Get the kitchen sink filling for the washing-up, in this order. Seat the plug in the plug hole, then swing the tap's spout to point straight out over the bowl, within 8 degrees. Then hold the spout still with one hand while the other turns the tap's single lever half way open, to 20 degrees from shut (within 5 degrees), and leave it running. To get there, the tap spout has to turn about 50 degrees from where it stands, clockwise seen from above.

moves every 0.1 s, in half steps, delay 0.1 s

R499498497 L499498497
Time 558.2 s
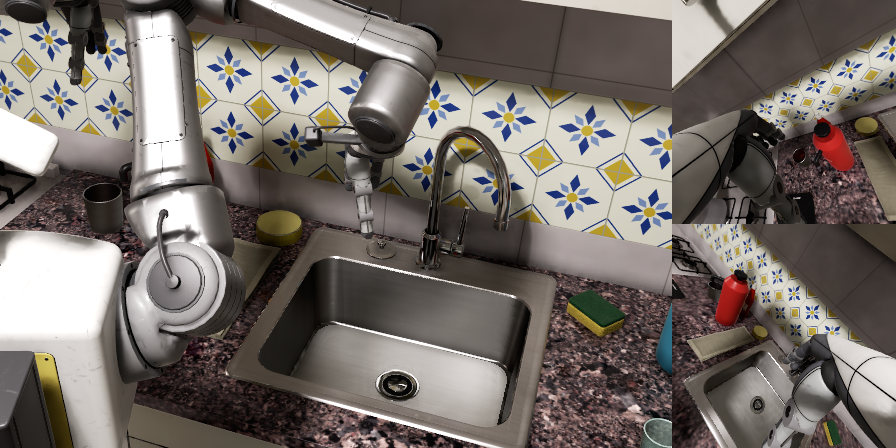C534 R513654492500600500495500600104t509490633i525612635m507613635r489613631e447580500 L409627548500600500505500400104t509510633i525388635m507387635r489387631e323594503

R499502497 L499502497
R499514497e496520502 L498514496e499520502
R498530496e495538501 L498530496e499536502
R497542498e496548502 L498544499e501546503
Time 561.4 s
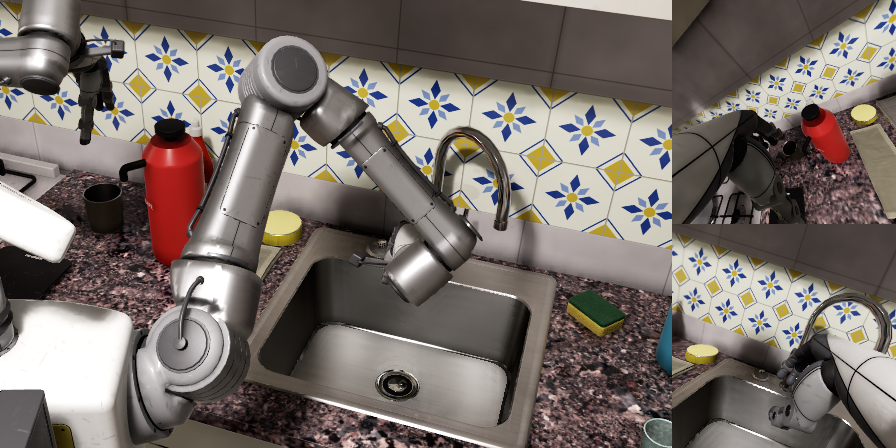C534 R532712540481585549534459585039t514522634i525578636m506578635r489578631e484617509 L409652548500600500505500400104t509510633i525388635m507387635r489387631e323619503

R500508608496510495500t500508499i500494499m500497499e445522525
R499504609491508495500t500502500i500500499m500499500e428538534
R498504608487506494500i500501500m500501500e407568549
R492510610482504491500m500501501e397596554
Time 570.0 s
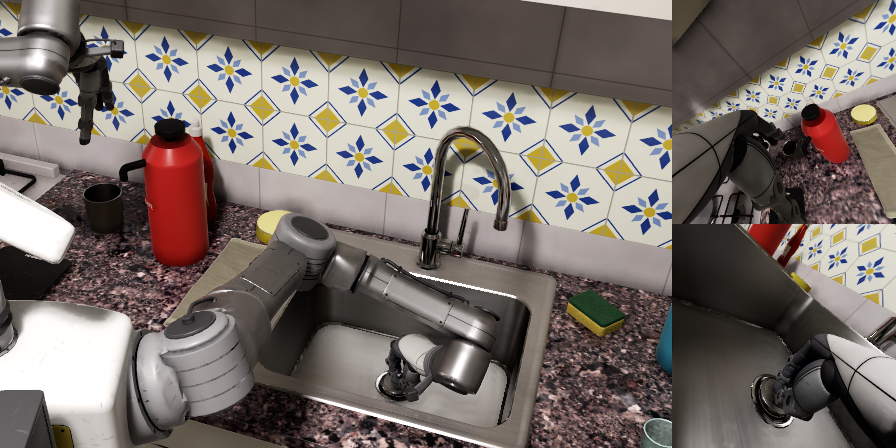C534 R539780536489596526456472585017t517538633i525559633m504582639r489570632e490697524 L409652548500600500505500400104t509510633i525388635m507387635r489387631e323619503

R496494502i499525500m502501496r500510499
Ri499521499m503493495
R498496499i498519499m503488495
Ri497517500m503484496
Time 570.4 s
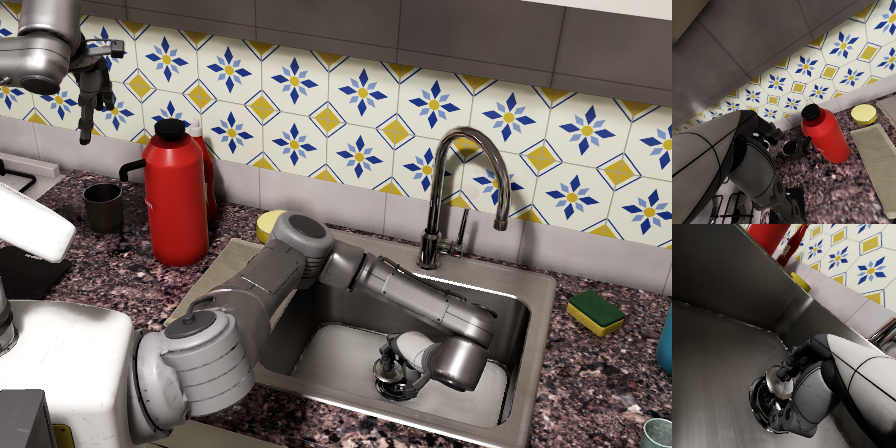C534 R539779536490596526456472585056t513517634i527581634m504598636r489585632e490697524 L409652548500600500505500400104t509510633i525388635m507387635r489387631e323619502

Rm503481497
Ri495513501m504480497
Rm505479497
Ri493506500m505481497
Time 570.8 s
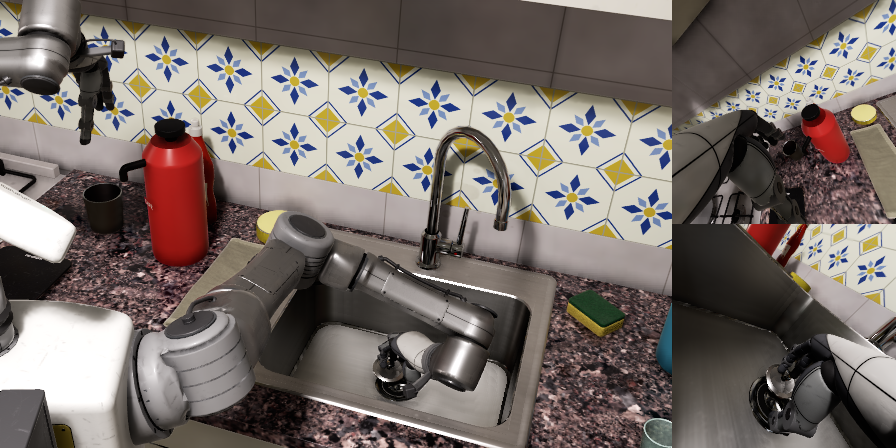C534 R539779537490596526456472585056t513517634i527596635m504584633r489585631e490697524 L409652548500600500505500400104t509510633i525388635m507387635r489387631e323619502

Ri499493501m502499502
Ri501489501m500506503
Ri503489500m499510503
R496496500498500499500i501493500m499507502
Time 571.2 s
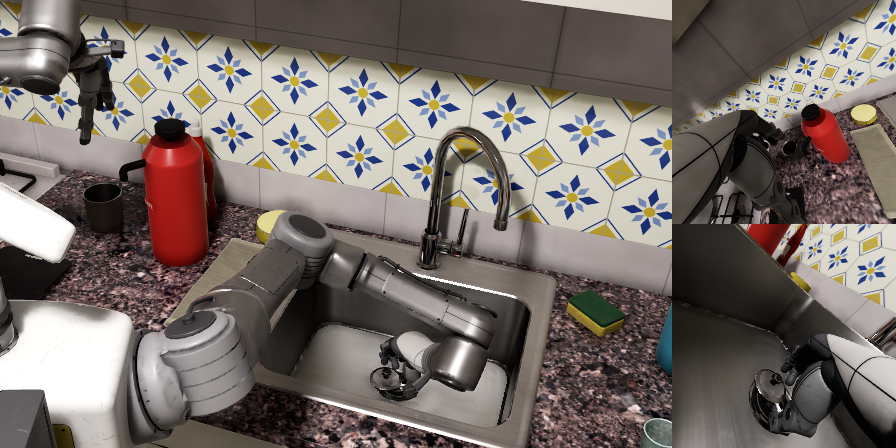C534 R539779537490596526456472585051t513517634i523589636m507579634r489585631e490697524 L409652548500600500505500400104t509510633i525388635m507387635r489387631e323619502

R490494505493504496500i501497500
R485492510487506494500t500502500m500496500r500497500
R480492514482508491500t501505500m500495500r500495500
R478494517481510489500m500495500r500495500
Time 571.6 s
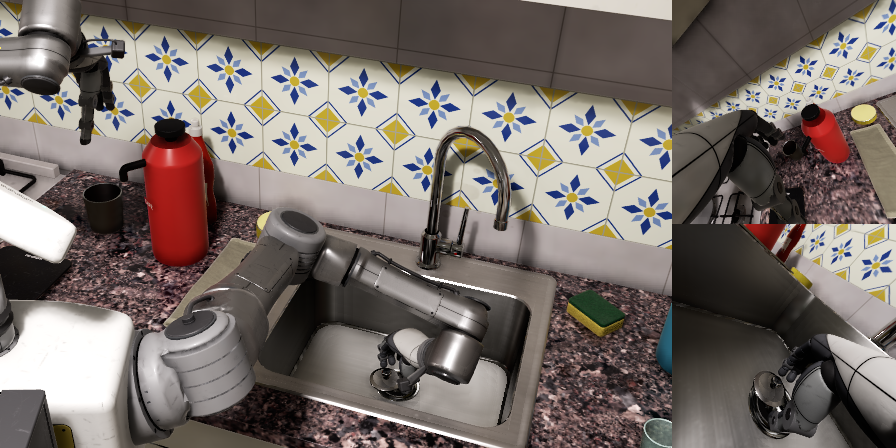C534 R537779538492597521458477588051t513517634i524585636m507583635r489585631e485696525 L409652548500600500505500400104t509510633i525388635m507387635r489387631e323619502

R477500514481510489500m500497500r500496500
R484500511486506492500t500499500i500499500m500499500
R492500505493504496500t500504500i500496500m500499500
Rt500501500i500497500
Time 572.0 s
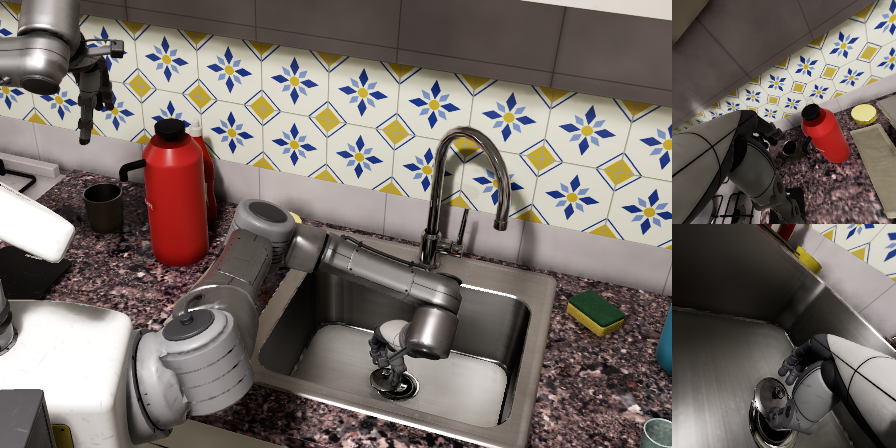C534 R534779541500600508463493593044t514521634i525584636m506578635r489579631e473693528 L409652548500600500505500400104t509510633i525388635m507387635r489387631e324619503

Rt500502500i500495500
Rt500501500i500498500m500499500
R497496498t500499500r500499500
Rt500503500i500497500m500496500r500495500
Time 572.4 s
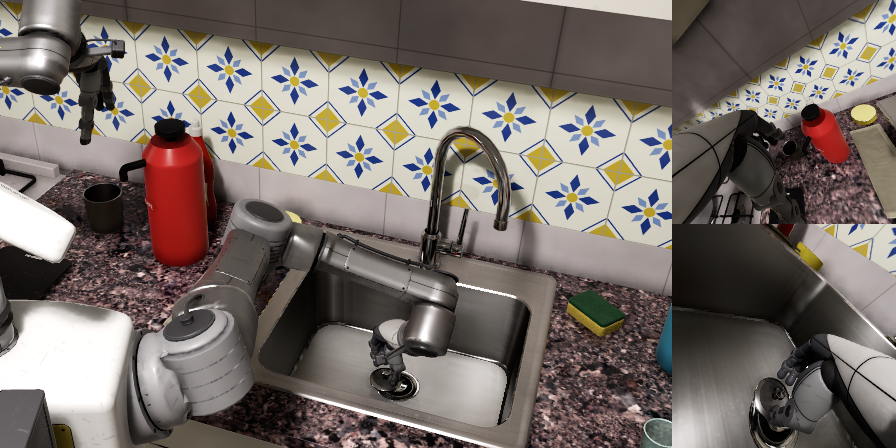C534 R534779541501600508464493593039t514523634i525580636m506577635r489578631e473693528 L409652548500600500505500400104t509510633i525388635m507387635r489387631e323619502

R498496496t501504500i500494500m500495500r500495500
R498498496m500495500r500495500
Rt500503500i500494500m500495500r500495500
Rt500503501i500494500m500495500r500495500
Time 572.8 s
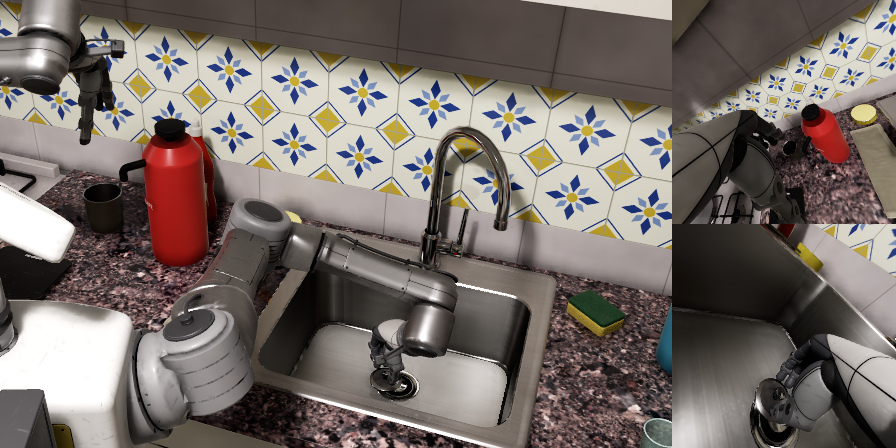C534 R533779541501600508464493593029t515527634i525573636m506572635r489572631e473693528 L409652548500600500505500400104t509510633i525388635m507387635r489387631e323619502

R497498498i500494500m500495500r500495500
Rt501504500i500494500m500495500r500495500
Rt501506500i500494500m500495500r500495500
Rt501506500i500494500m500495500r500494500
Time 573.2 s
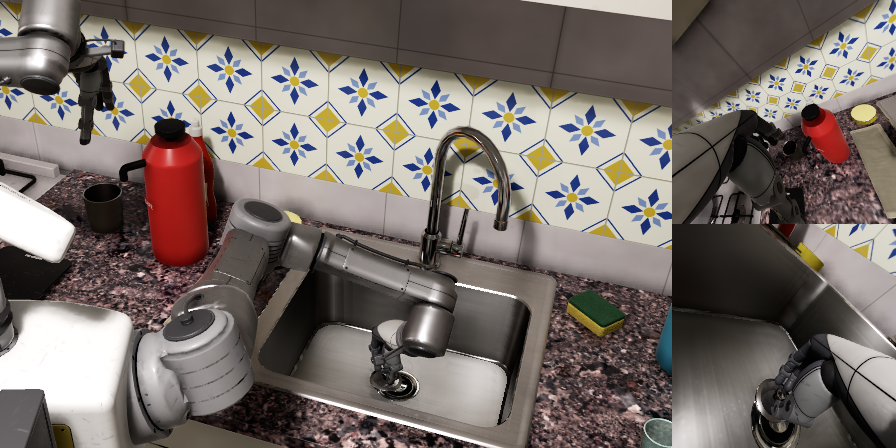C534 R533779540501600508464493593018t515531634i525566636m506565635r489566632e472693528 L409652548500600500505500400104t509510633i525388635m507387635r489387631e323619502

Rt501505500i500494500m500495500r500494500
Rt500500499i500494500m500499500r500494500
Ri500493499m500500499r500494500
R499494497t501506499i500498499m500497499e504494500
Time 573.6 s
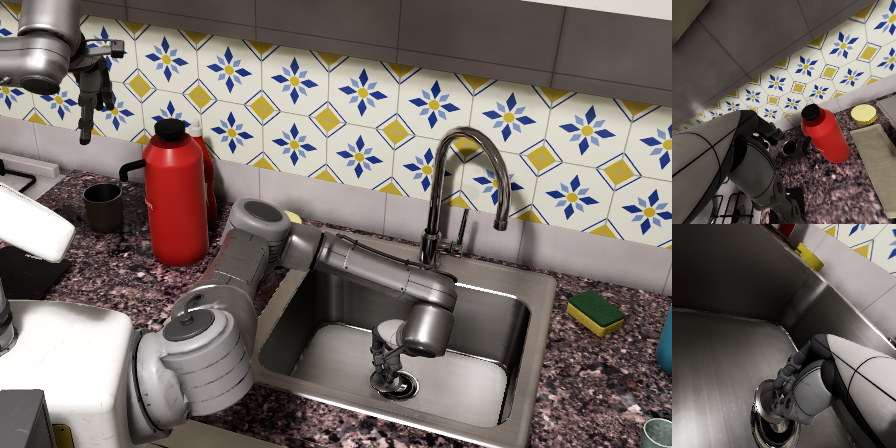C534 R533779541501600508463493593014t515532634i525560636m506564636r489559632e472693528 L409652548500600500505500400104t509510633i525388635m507387635r489387631e323619502

R505492496t502513498i499497499m500496499
R511490493t502512498i499499499
R516492489i499496498m500496498
R520494486i499494498
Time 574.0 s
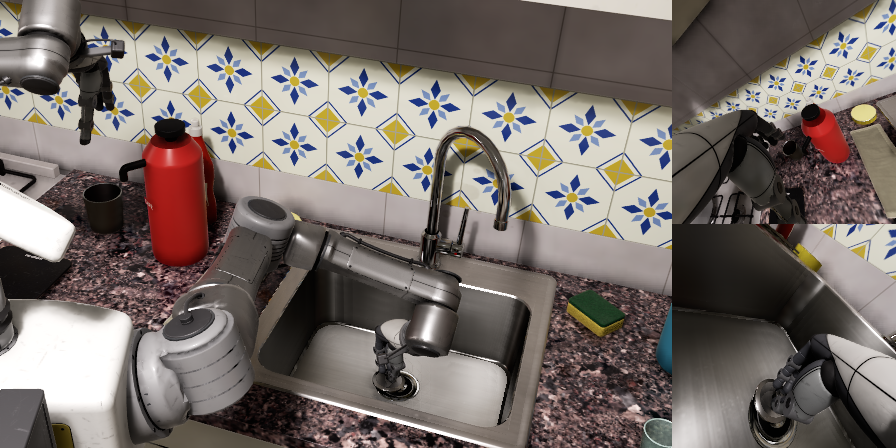C534 R535778540501600508464493593012t516535635i525561636m507564636r489556632e474692528 L409652548500600500505500400104t509510633i525388635m507387635r489387631e323619503

R517498487t501509498i499494498m500495498
R512502491t501509497
R506504494
R502504497
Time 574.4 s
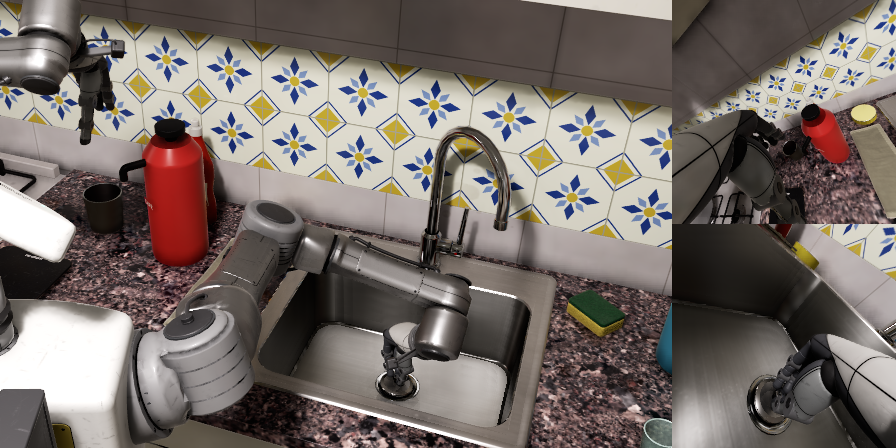C534 R539778538500600508463493593012t516534634i525561636m507564636r489556632e478694527 L409652548500600500505500400104t509510633i525388635m507387635r489387631e323619503

R499504497
Rt501511498
Rt501512497m500495497
Rt501513497i499493498m500494498
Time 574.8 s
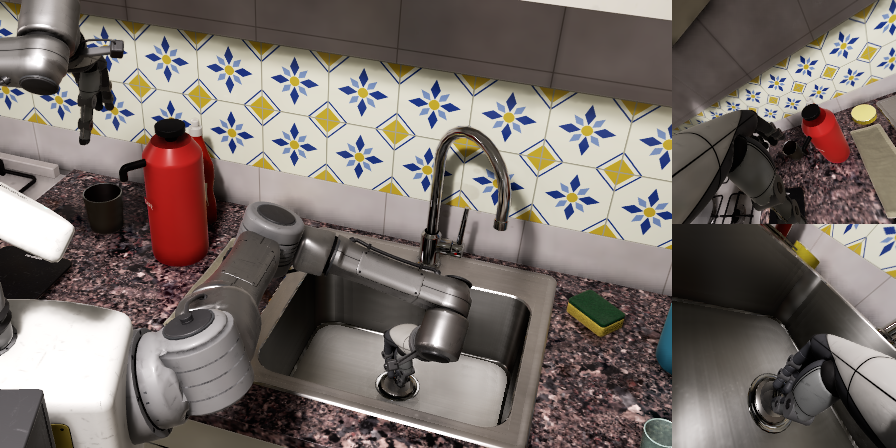C534 R539779537501600508464493593011t516535634i525561636m507564636r489556632e478694527 L409652548500600500505500400104t509510633i525388635m507387635r489387631e323619503

R498502499t501513496i499493497
Rt501507498i499496498m500497499
R498500499t500501500i499500500m500499500
Rt500499500i500501500m500501500r500501500
R498498499i500501500
Rt500499500i500501500m500501500r500502500
R499496497t500499500i500501500m500501500r500502500
R499492497t499496500i500505500m500505500r500505500
R498484496t499493499i500512499m500509499r500509499
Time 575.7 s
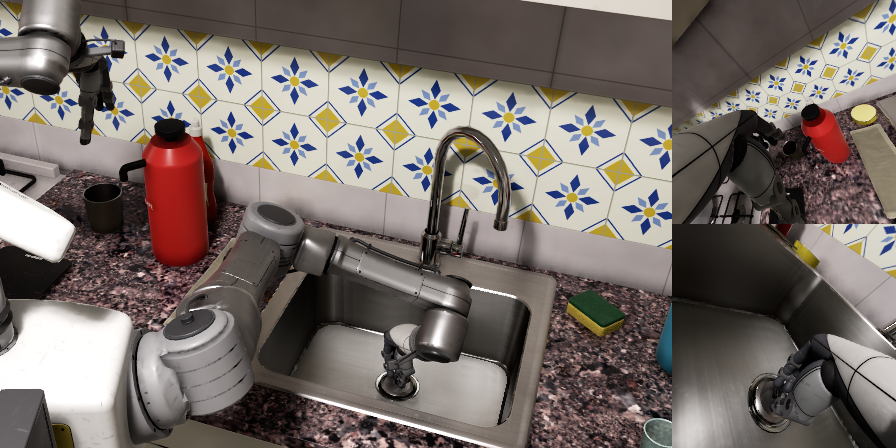C534 R539779537501600508464493593016t516532635i525563636m507566636r489558632e478694527 L409652548500600500505500400104t509510633i525388635m507387635r489387631e323619503

R498472496t499491499i500514499m499511499r500514500
R499458495502504501500t499491500i500513500m499510500r500517500e500472504
R502446492505512503500t498490500i500510500m500510500e503456507
R503438490510522506500t499492500i500508500m500508500r500512500e506448506
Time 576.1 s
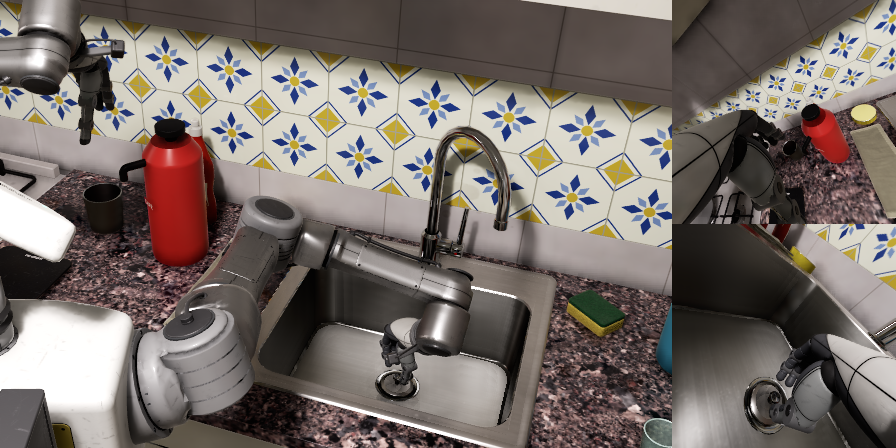C534 R539772537500600509466492594039t514523634i525578635m506578635r489575631e478688528 L409652548500600500505500400104t509510633i525388635m507387635r489387631e323619503

R507436488514528508500t499495500i500505500r500508500e510448503
R510438487513530510500t500499500e513448501
R513440487514532511500e516446500
R513440487514532511500e520448498
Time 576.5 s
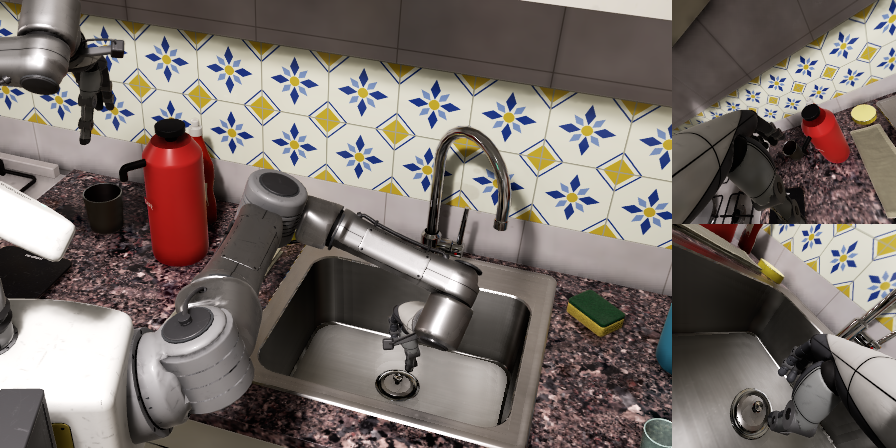C534 R541759535497598519487481597052t513517634i525585635m506584635r489584631e481676528 L409652548500600500505500400104t509510633i525388635m507387635r489387631e323619502

R515438486513532513500e519446495
R518438485515530514500e518444494
R520436486515530514500e522442490
R520436486515530514500e519438488
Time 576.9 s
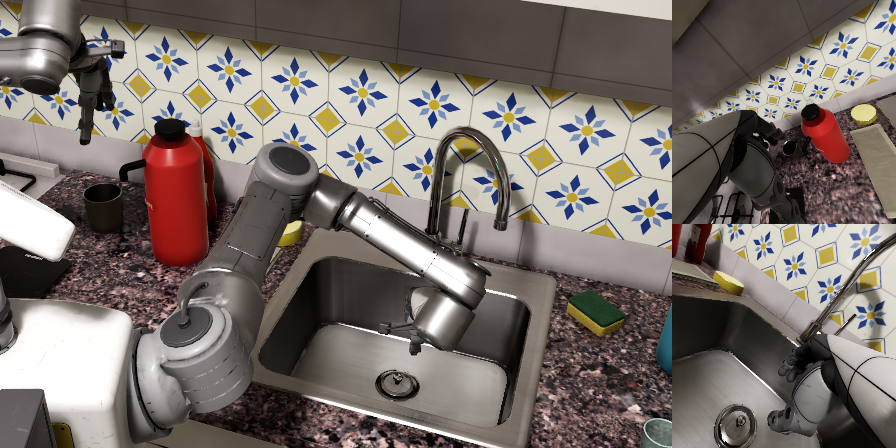C534 R544747533494595529510471595051t513517634i525585635m506584635r489585631e484666527 L409652548500600500505500400104t509510633i525388635m507387635r489387631e323619503

R521434485515530514500e518438485
R523430486517530515500e514438485
R524428487516528517500e516440482
R526428488516528517500e513436478
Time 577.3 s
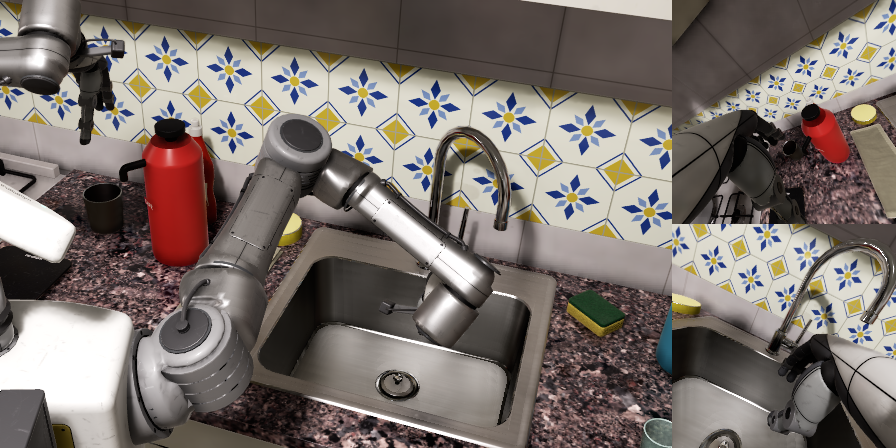C534 R550730531492589544538462584051t513517634i525585635m506584635r489585631e490648523 L409652548500600500505500400104t509510633i525388635m507387635r489387631e323619503

R526426488517528515500e507434476
R528422489517528515500e504434474
R530420490516528517500e500434472
R531420491516528517500e494436471
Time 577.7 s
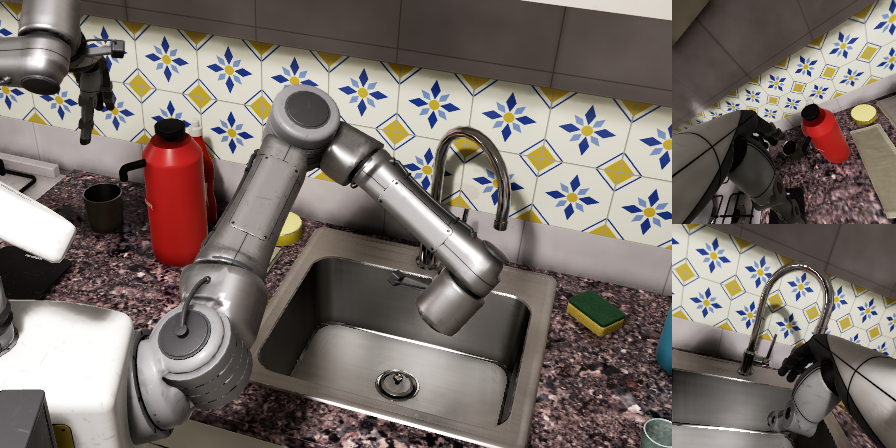C534 R556714529493582556560458569051t513517634i525585635m506584635r489585631e491633517 L409652548500600500505500400104t509510633i525388635m507387635r489387631e323619503

R533418492517528518500e491438469
R535414493517528518500e486438468
R535410496517526518500e482440468
R535408500516526519500e477444468
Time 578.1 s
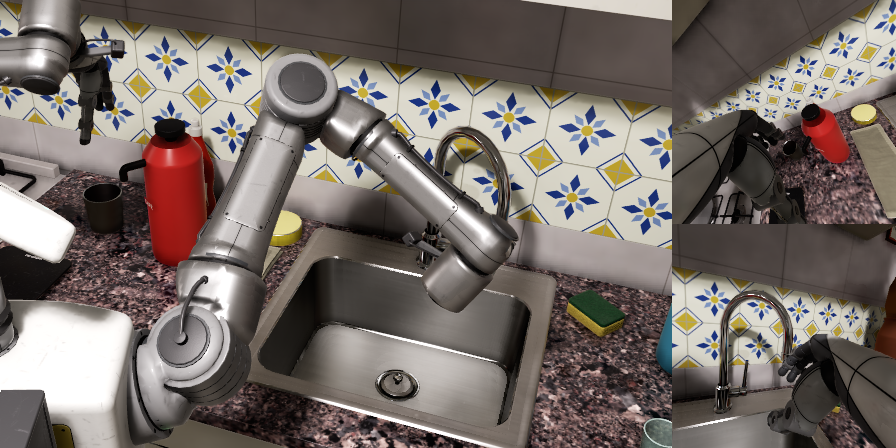C534 R564695528495573568578460549051t513517634i525585635m506584635r489585631e489619509 L409652548500600500505500400104t509510633i525388635m507387635r489387631e323619503

R536408506515526521500e473446467
R538410514514522523500e475452468
R537418520513518524500e483460471
R532434529511514525500e491470476
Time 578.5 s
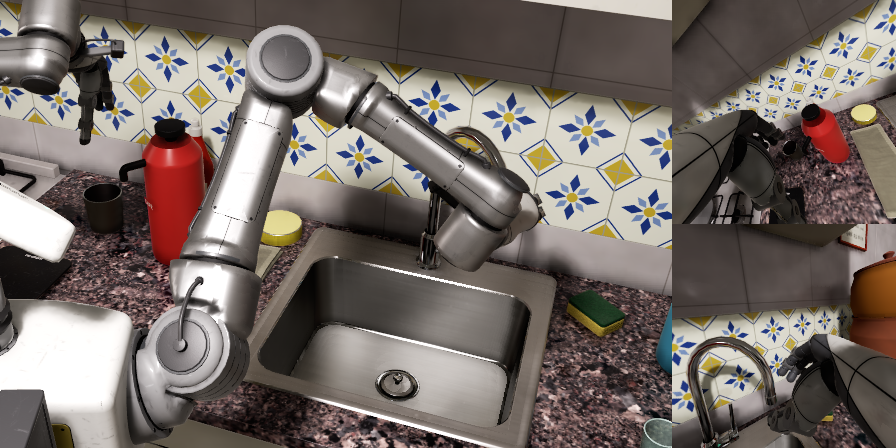C534 R572678530496565576590469532051t513517634i525585635m506584635r489585631e486610503 L409652548500600500505500400104t509510633i525388635m507387635r489387631e323619503

R523454532507508523500
R512476526503502518500
R504490516501500510500
R499496506
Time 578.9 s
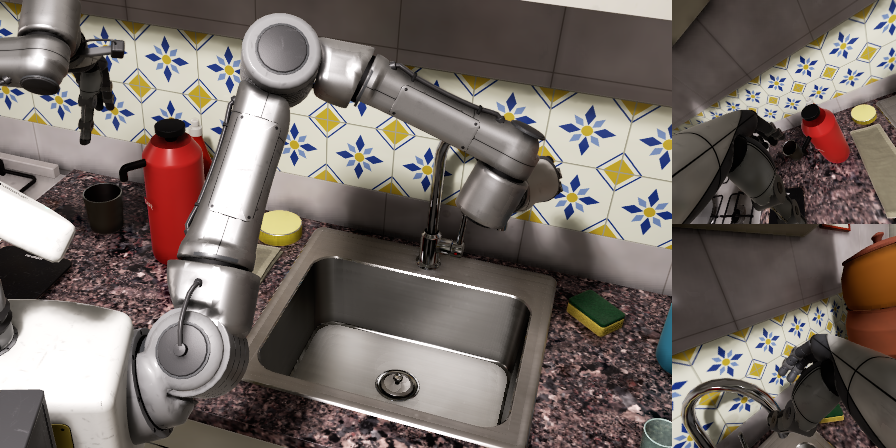C534 R578667537489559580596485524051t513517634i525585635m506584635r489585631e486605498 L409652548500600500505500400104t509510633i525388635m507387635r489387631e323619503

hold
hold
hold
hold
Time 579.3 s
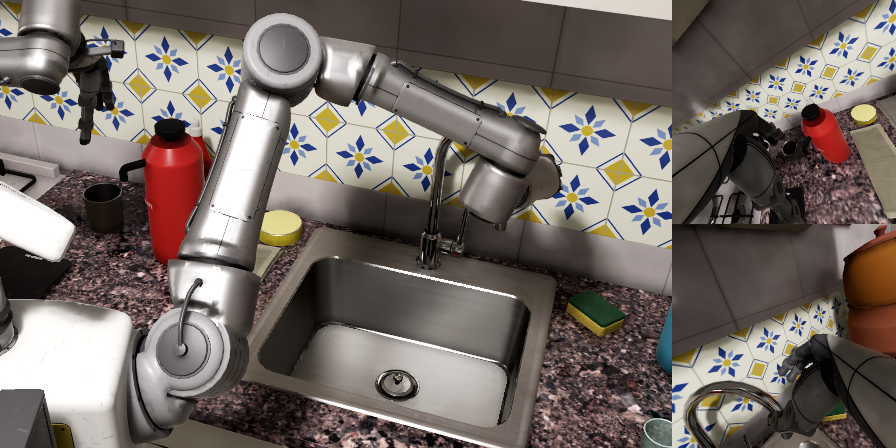C534 R577667537489559580596485524051t513517634i525585635m506584635r489585631e485605499 L409652548500600500505500400104t509510633i525388635m507387635r489387631e323619503

R498500496502500501500
hold
hold
hold
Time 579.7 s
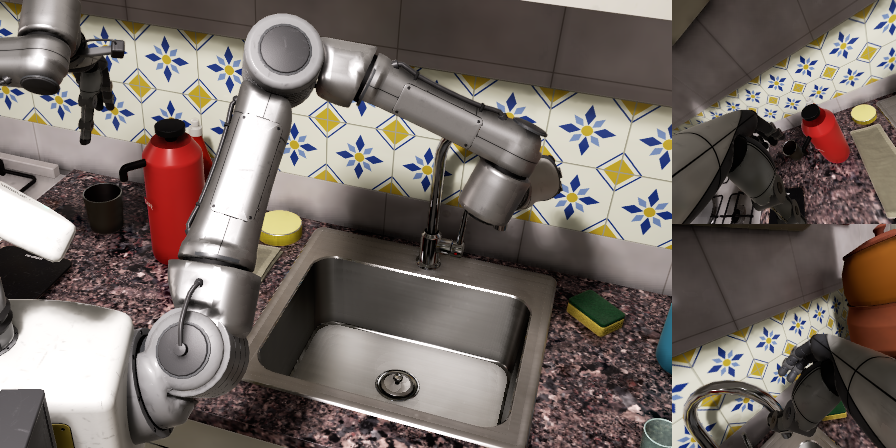C534 R577667537489559580596485524051t513517634i525585635m506584635r489585631e486605498 L409652548500600500505500400104t509510633i525388635m507387635r489387631e323619503

R496502507t501504500i500497500m500497500r500497500
R497508517t501506500i500495500m500495500r500495500
R498516527498498499500m500495500r500495500
R497520531t501504500i500495500m500495500r500495500
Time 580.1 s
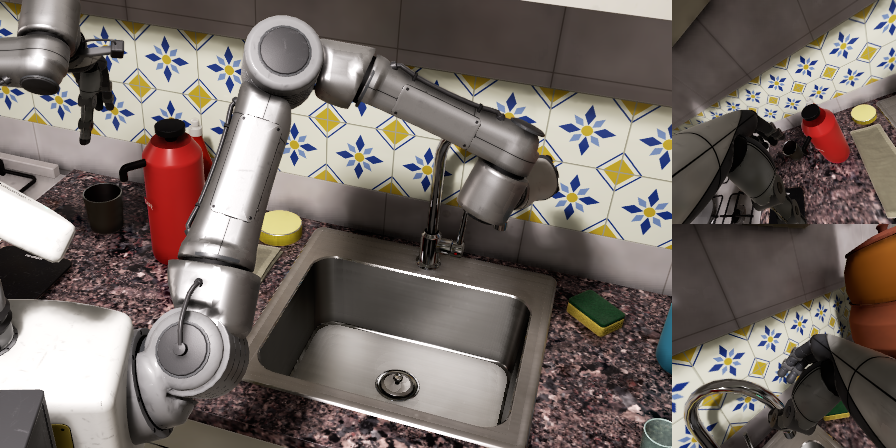C534 R577669540488559580596485525044t514521634i525581635m506581635r489581631e485606500 L409652548500600500505500400104t509510633i525388635m507387635r489387631e323619503

R496518530i500498500m500499500
R497514524t500508498i500496499m500498499r500495500
R498508515501498498500t500501500i500498500m500498500r500498500
R497506510t500503500i500496500m500495500r500495500e505506503
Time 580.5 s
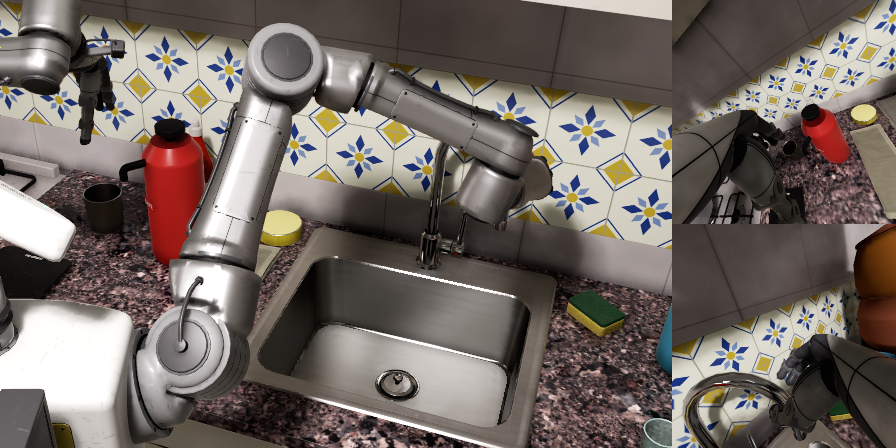C534 R577673547488559580596485526034t515527633i525577635m506578635r489576631e485610503 L409652548500600500505500400104t509510633i525388635m507387635r489387631e323619503

R498502503t500501501r500495500e504504500
R498498499i500496500m500495500r500495500
R498498499t500503500i500496500m500495500r500495500
Rt501504500i500496500m500495500r500495500
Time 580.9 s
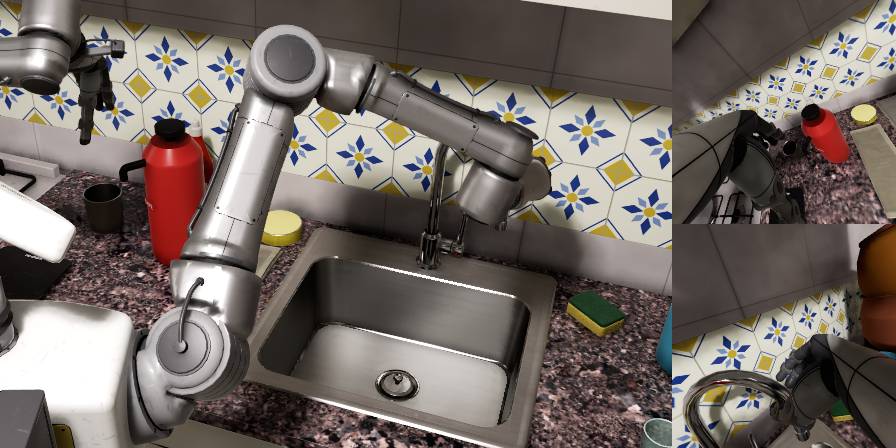C534 R577674548488559580595485526028t515528634i525573635m506572635r489571631e486610503 L409652548500600500505500400104t509510633i525388635m507387635r489387631e323619503

Ri500496500m500495500r500495500
Rt501504500i500496500m500495500r500495500
Rt500499500i500496500m500495500r500495500
Ri500496500m500495500r500495500
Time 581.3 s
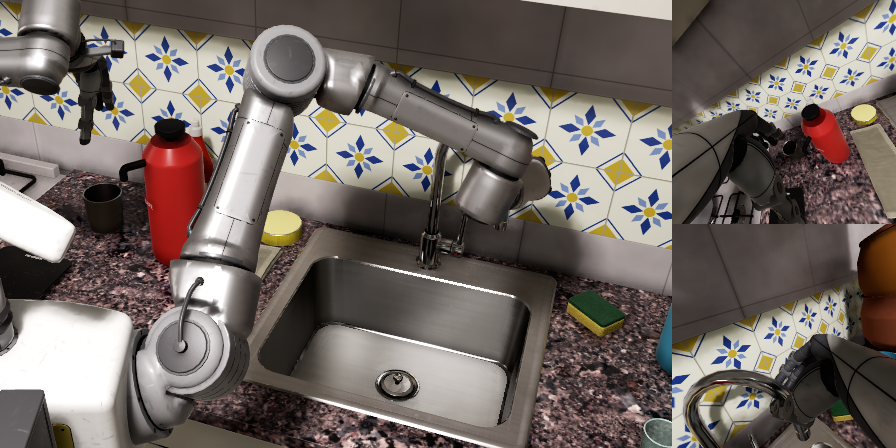C534 R577674548488559580595485526020t515531634i525567635m506566636r489564632e486611504 L409652548500600500505500400104t509510633i525388635m507387635r489387631e323619503

R495498497i500496500m501500500r500497500
R486498492498502503500i500496500m500501500r500500499
R474496484496504507500i500495500
R457496479495508511500t500503500i500499500m500499500r500499500
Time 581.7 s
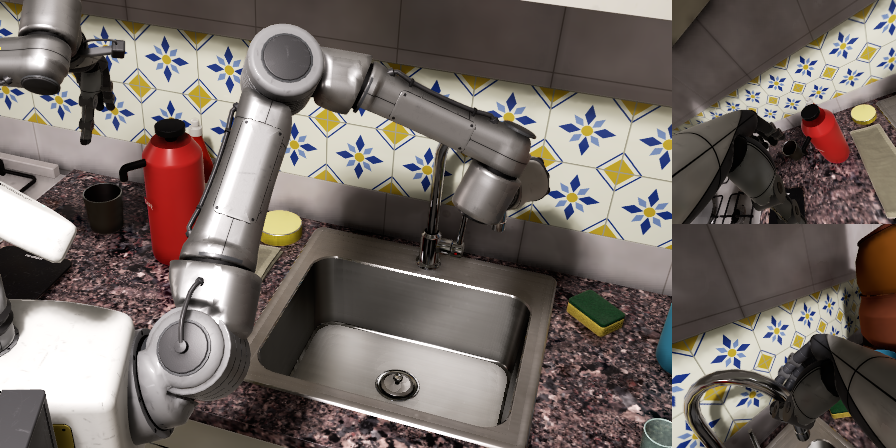C534 R575675547487560579596488525020t515529634i525564636m506566636r489563631e483609503 L409652548500600500505500400104t509510633i525388635m507387635r489387631e323619503

R445496476494510513500t501510498i499496498m500496499r500499500
R439496477493510515500t502518496i498492497m500494498
R439496482495510516500t502521493i498489495m500494497r500497499e444478487
R438498486497508517500t502520494e447480484
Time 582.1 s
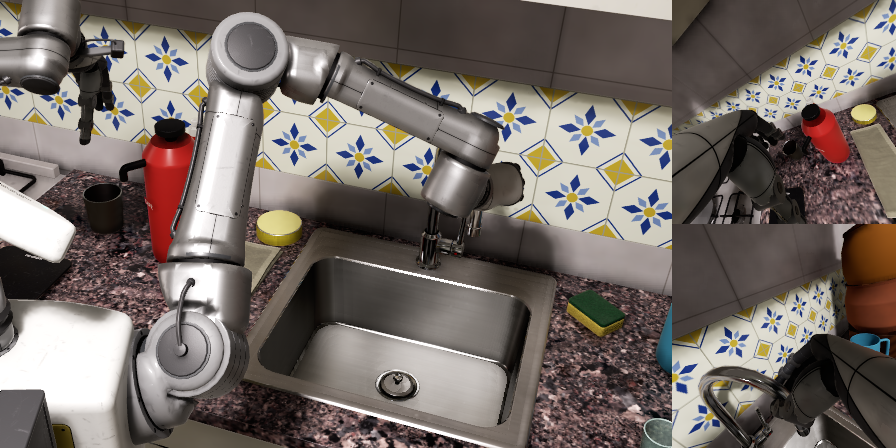C534 R564675543487561578598498518017t515531634i524563635m507564635r489562631e474606502 L409652548500600500505500400104t509510633i525388635m507387635r489387631e323619503

R436498489499508518500t502521493i499488496m500493498e443484486
R436496494500508516500t502522493i499490497m499495499r500499500e441486485
R436498498500508516500t502522493e444488485
R435498503501508517500t502523493
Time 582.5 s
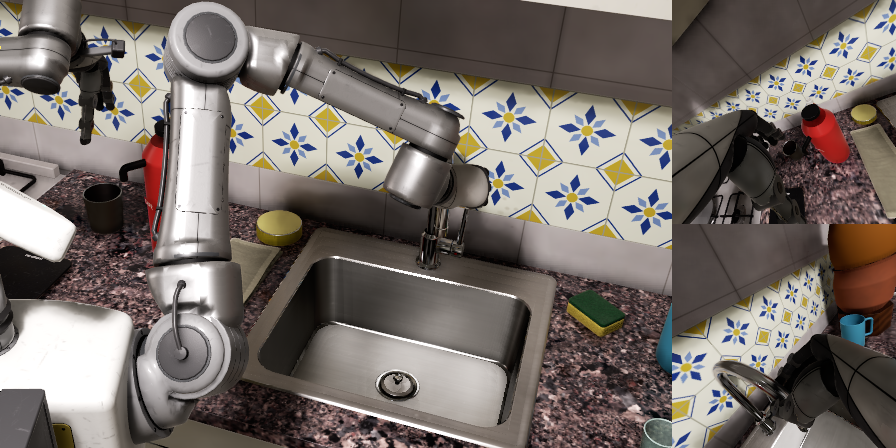C534 R549675542486560579599511509016t515530635i525562635m506563635r489560630e458601498 L409652548500600500505500400104t509510633i525388635m507387635r489387631e323619503

R439498508504508516500t502523493r500501501
R451498508503506514500t502523493
R465498507504502509500t502523493
R479498504501500505500t502523492
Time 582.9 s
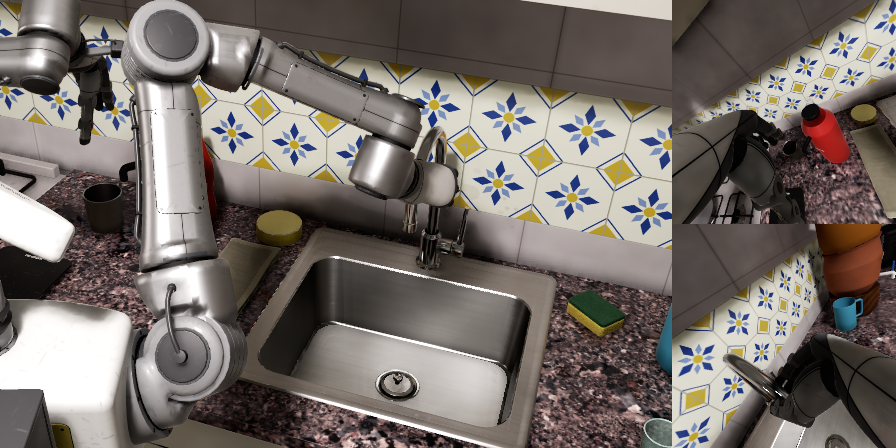C534 R539675545486557581598520503017t515530635i525563635m506563635r489560630e448601495 L409652548500600500505500400104t509510633i525388635m507387635r489387631e324619503

Rt502523492
Rt502523492r500499500
R499498497t502523492
Rt501518495i499492497m500496499
Rt500506499i500497499m500499500r500501500
R499496495502498501500t500499500i500501500m500501500
